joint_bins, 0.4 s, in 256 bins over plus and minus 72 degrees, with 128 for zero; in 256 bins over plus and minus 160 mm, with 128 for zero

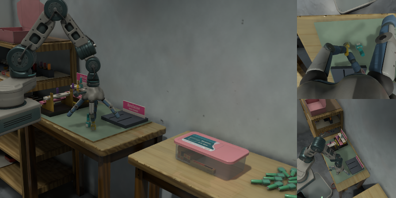R joints -23 75 28 126 0 26 -80, 407 -180 76, 0 0 -100, 88 47 0, 8, tips 0 -13 156, 118 0 144, 0 13 157, -118 0 143. Torso joints 585. Camera -843 -1136 635, 85 45 -28, 48 -88 4

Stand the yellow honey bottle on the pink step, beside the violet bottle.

127 128 112 129 128 143 132 0 128 128 128 121 128 133 128 128 128 133 128 131 128
